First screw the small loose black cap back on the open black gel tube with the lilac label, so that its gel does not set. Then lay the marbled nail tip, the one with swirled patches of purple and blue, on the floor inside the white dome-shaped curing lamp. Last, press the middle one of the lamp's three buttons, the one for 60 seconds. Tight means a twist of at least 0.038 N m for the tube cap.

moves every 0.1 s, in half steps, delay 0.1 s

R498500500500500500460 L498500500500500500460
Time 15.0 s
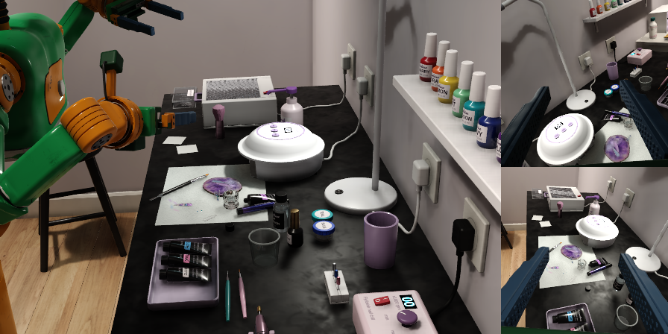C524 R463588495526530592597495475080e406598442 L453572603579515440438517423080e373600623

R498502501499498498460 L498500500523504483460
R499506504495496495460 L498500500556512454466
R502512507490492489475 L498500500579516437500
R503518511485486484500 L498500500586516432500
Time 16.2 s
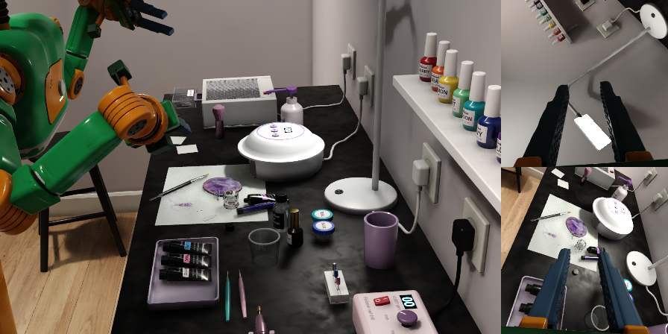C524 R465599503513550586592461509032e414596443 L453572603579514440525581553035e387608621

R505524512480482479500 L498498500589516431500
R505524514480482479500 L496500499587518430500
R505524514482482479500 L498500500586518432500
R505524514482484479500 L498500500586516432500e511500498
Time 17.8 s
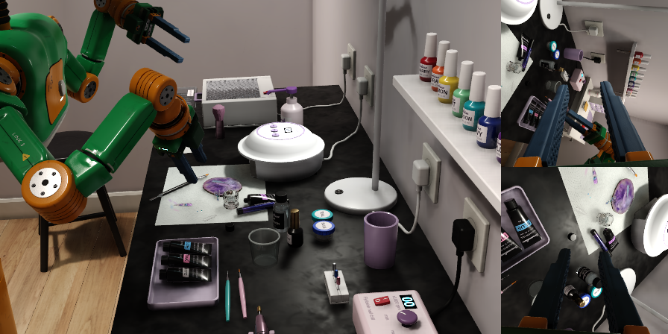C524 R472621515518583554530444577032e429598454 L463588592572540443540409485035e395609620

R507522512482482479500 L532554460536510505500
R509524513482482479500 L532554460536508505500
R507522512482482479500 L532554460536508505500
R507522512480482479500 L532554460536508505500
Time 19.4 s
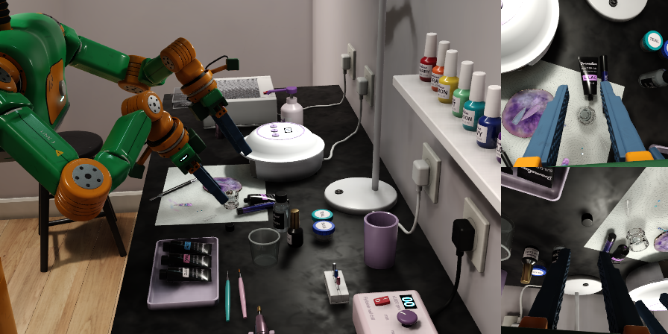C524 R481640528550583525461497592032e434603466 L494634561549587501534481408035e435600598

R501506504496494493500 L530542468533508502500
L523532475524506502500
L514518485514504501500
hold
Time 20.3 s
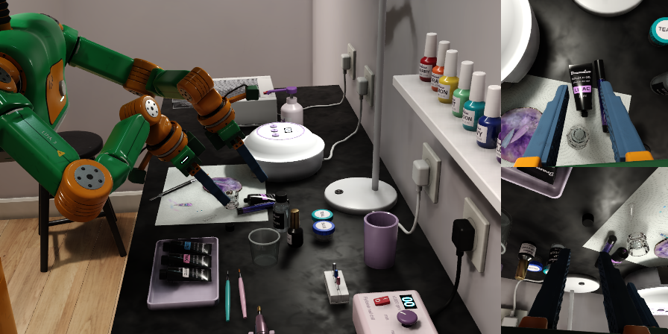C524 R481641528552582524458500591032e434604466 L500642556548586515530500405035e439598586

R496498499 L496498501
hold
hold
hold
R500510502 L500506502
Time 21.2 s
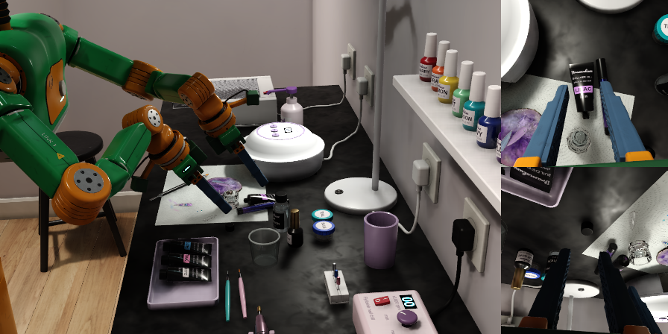C524 R482648529552582524458500591032e432606467 L500647557548586515531500405035e438599586

R505546505 L504536509
R507532506 L502528507
R509520506 L501518504
R509510504
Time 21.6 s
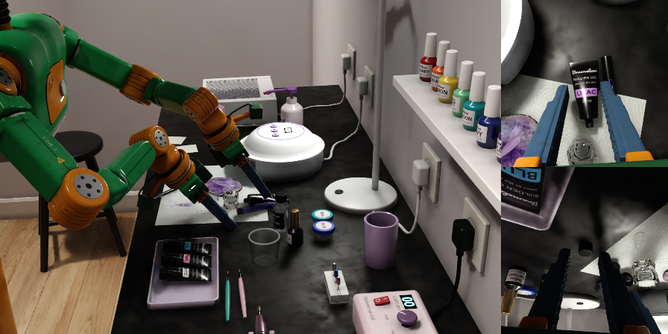C524 R484656530552582524458500591032e431608469 L502653559548586516531500405035e437601586

R505504503 L498502501
hold
L496498499500498500500
R498500500 L498498500
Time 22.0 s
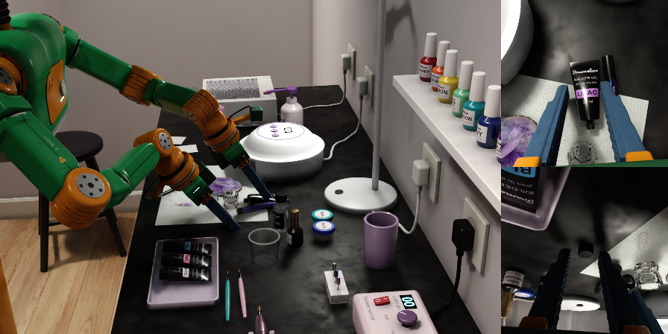C524 R484657531552582524458500591032e432608469 L502654559548586516531500405035e437601586

hold
L498500501
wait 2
R500502502 L498502501
L498508501
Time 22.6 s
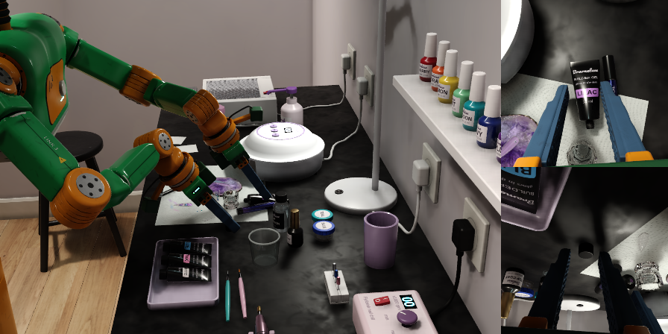C524 R484657531552582524458500591032e431608469 L501654559548586516531500405035e437601585

R500502502 L498510501
R501504502 L498510501
R501504502 L498510501
R500502502 L498510500
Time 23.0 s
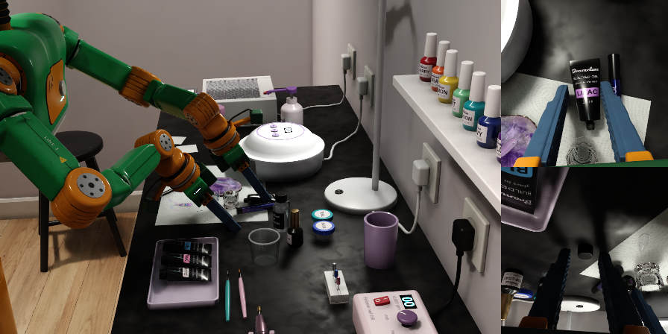C524 R485658531552582524458500591032e432609470 L501656559548586516531500405035e437602585

L498510500
R498500501 L498508501
hold
hold
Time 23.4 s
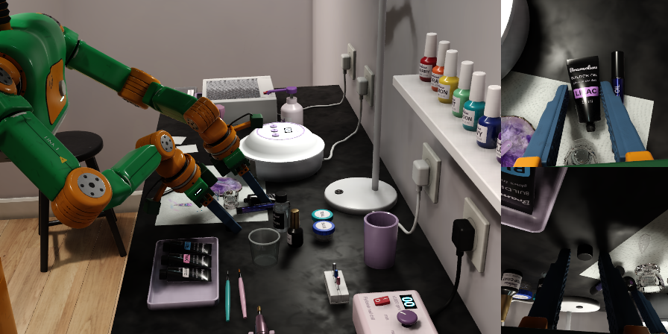C524 R485658531552582524458500591032e432609470 L501657559548586516531500405035e436603585

hold
hold
hold
hold
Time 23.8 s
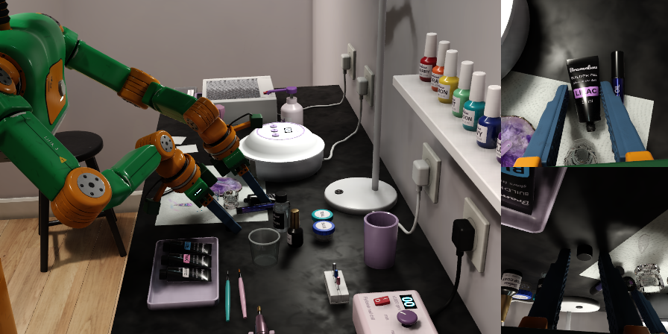C524 R485658531552582524458500591032e432609470 L502657559548586516531500405035e436603585

hold
hold
L498500501
R500498500498500500497 L498496501500500500497
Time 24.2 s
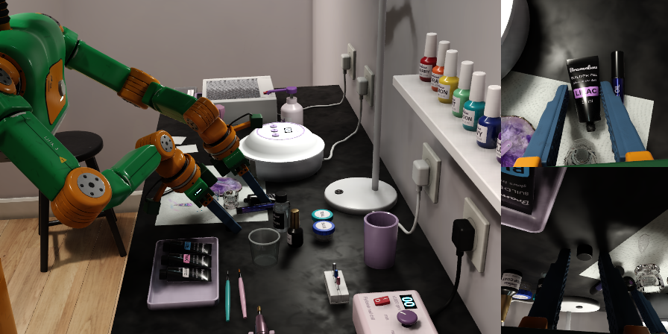C524 R485658531552582524458500591032e432609470 L502657559548586516531500405035e436603585

L498496501500500500496
R498498501500500500497 L498496501500500500497
hold
R496500499500500500497
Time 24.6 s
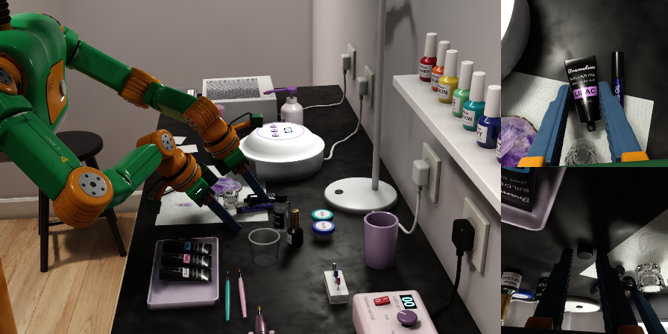C524 R485658532552582524458500591026e432608470 L502657559548586516531500405031e436602585

R498500500 L498500500500500500497
R498500500500500500497
hold
R498500500500500500497
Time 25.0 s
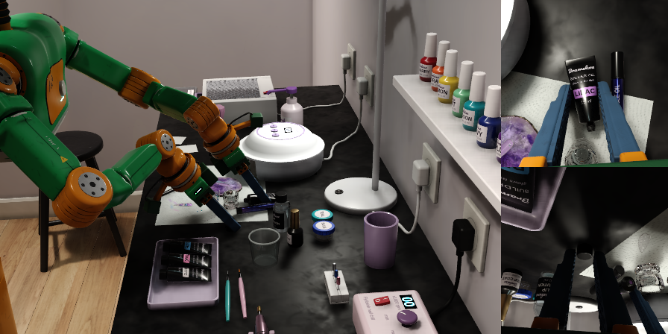C524 R485658531552582524458500591020e432608470 L502657559548586516531500405030e436602585

hold
R498498501500500500497
hold
hold
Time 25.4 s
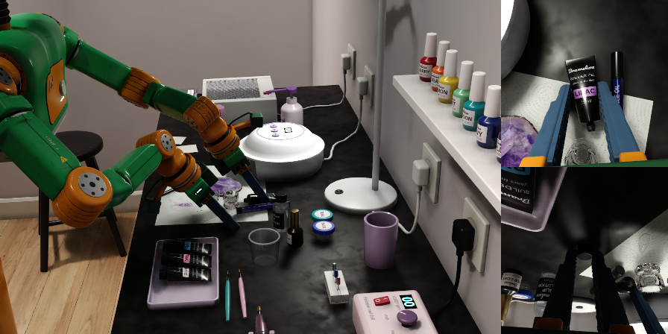C524 R485658531552582524458500591017e432608470 L502657559548586516531500405029e436602585

hold
R498500500
hold
L498498500
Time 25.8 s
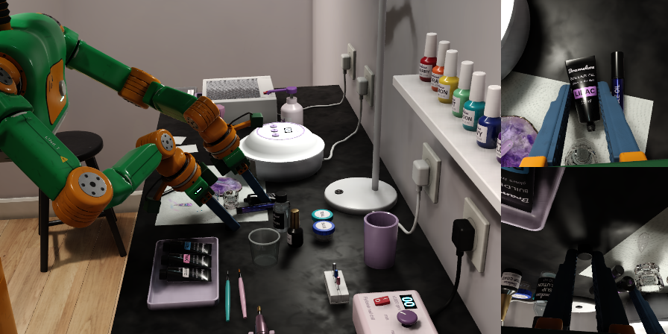C524 R485658531552582524458500591016e432608470 L502657559548586516531500405029e436602585

hold
L498500500
L498500500
hold
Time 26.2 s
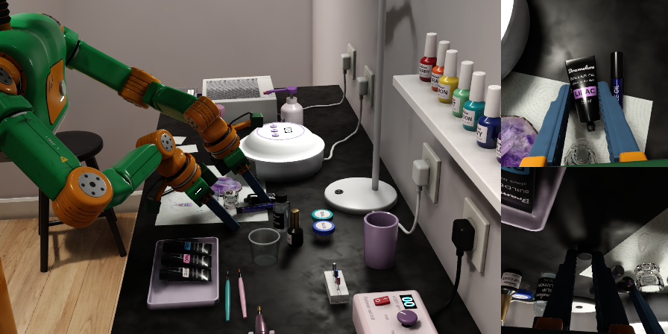C524 R485658531552582524458500591016e432608470 L502657559548586516531500405029e436602585

hold
R496490499 L498486500
R492478498e499500498 L498472500
R488462497 L498452501
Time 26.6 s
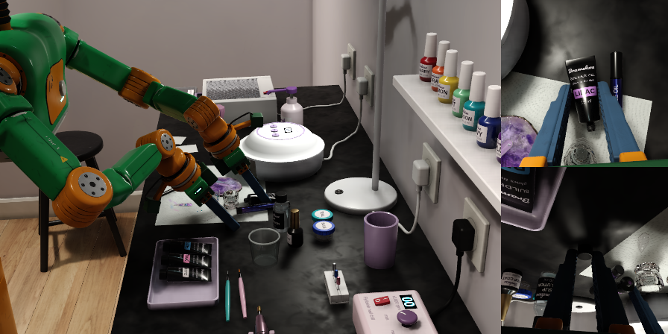C524 R485656531552582524458500591016e432608470 L502655558548586516531500405029e437601585

R485450494 L496438501498500501500
R483442494 L492434500493496502500
R483440496 L486438499488490505500
R482446500500498500500 L480446499481482510500
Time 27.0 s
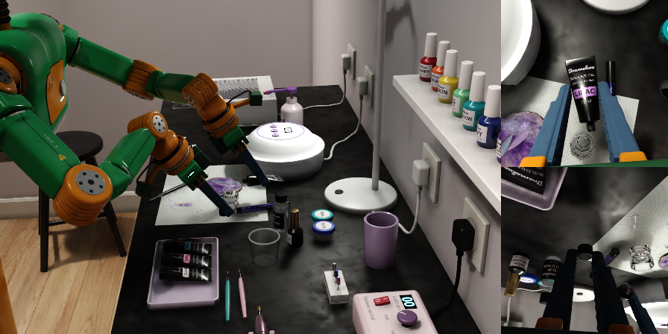C524 R482645530552582524458500591016e434605468 L501643558546588514533497406029e439597588

R482450506 L476452498476478513500
R483454512500496500500 L472456497474476512500
R484458517500496500500 L472456497472476512500
R483460519500496500500 L472458495472476514500
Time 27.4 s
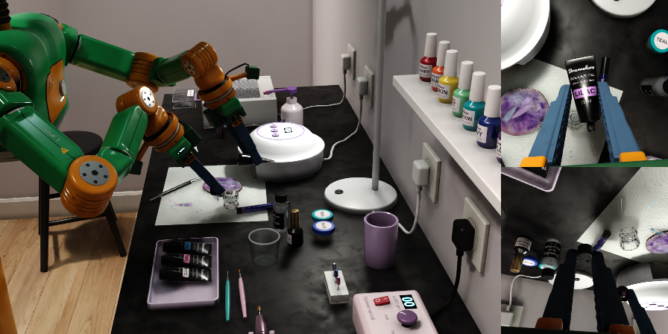C524 R478635531551582526456500590016e437602469 L496632557538592504548484414029e440595590

R483460519500494500500 L472460495472476514500e504486509
R484460517500494500500 L472470495472476514500e504484519
R484460517500496500500e523474516 L474480496472476514500e499484529
R483460519500496500500e526462512 L475494494472476514500e496490532
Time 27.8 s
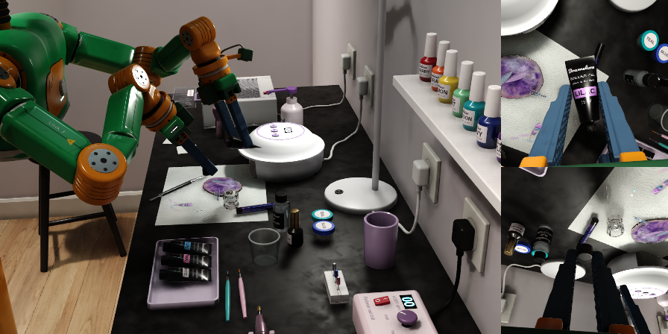C524 R476627534551582527453500588016e440599472 L491625556531595492562474426029e440593592

R481460518500494500500e524458510 L475502494472476514500e490496535
R482460516e522458510 L474506496472476514500e487508530
R484460517500496500500e520456511 L475506494472476514500
R484460517500494500500e518454512 L475506494472476514500
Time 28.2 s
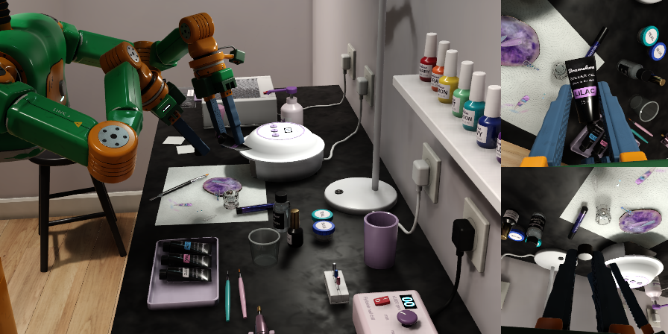C524 R472618538550582529450500587016e446588475 L485625555524594475578466448029e437594601

R484462517500494500500e515458508 L475506494472478514500
R484462517e514456512 L475506494472478514500
R486466517502496500500e510456511 L477504494472476514500
R490476516e506466510 L477504494472476514500
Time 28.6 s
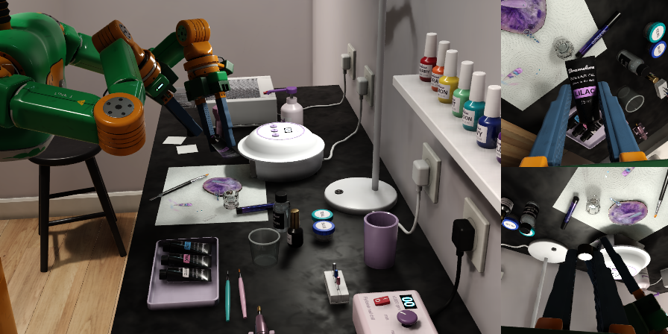C524 R469609542549582530447500585016e449579478 L481626554521589459588465469029e432599605

R494486517e504474509 L477504492472476514500
R500496516500498500500e503482513 L477504492472478512500
R502502517e503494513 L477504494472478512500
R504504515e502498511 L479504495472476514500
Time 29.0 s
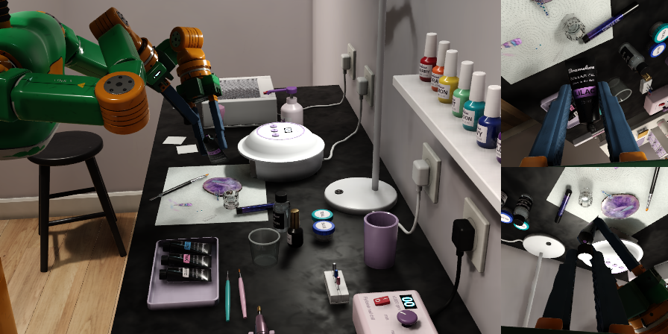C524 R468607546548582531446500584016e450575481 L476627553522580445595469493029e424605609

R504504515 L479502495474476514500
R504504517 L479504495474478514500
R504504515 L479504495472478514500e459530509
R503506511 L481502495472478514500
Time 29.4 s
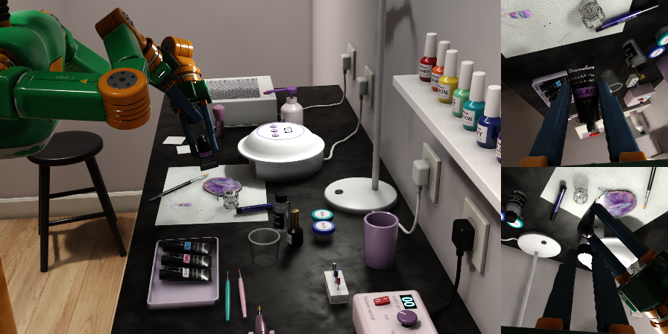C524 R470608550548582531446500584016e450575484 L472628552526570433597479515029e414610611

R501508506 L483502496474478512500
R500508502 L484500496481484510500
R498508500 L488500497488490505500
R499508498 L493500496
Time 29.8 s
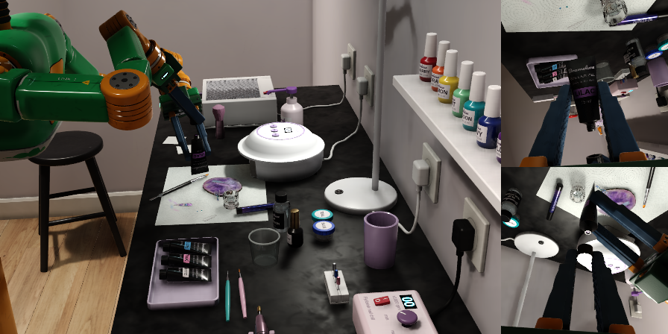C524 R470610551548582531446500584016e450576484 L469628551530560426595490531029e407613612

R499506498 L497500497498498501500
L499500498
hold
hold
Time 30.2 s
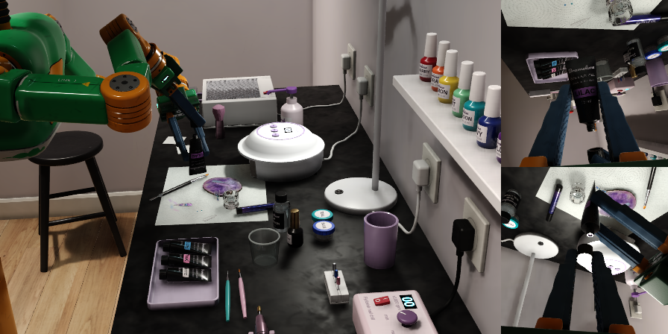C524 R470611551548582531446500584016e450576484 L469628551531559426594492533029e406614612

hold
hold
R497500497 L499500496
hold
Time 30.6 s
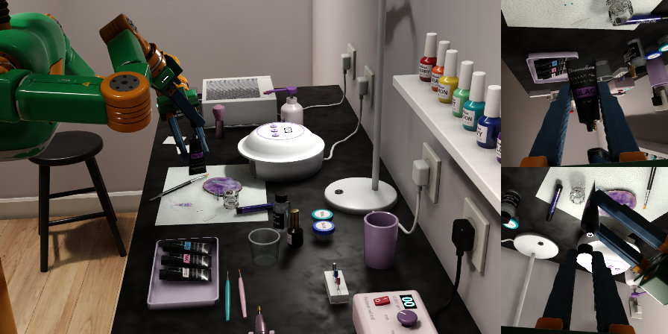C524 R470611551548582531446500584016e450576484 L469628551531559426594492533029e406614611

hold
hold
R498502500
R498506500
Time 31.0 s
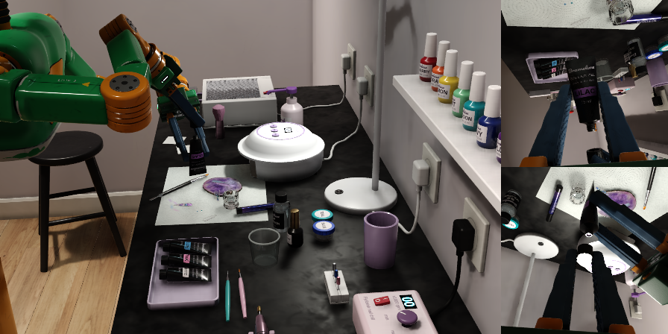C524 R470611551548582531446500584016e450576484 L469628551531559426594492533029e406614611

R496512501
R496514501
R498512501
R498510500
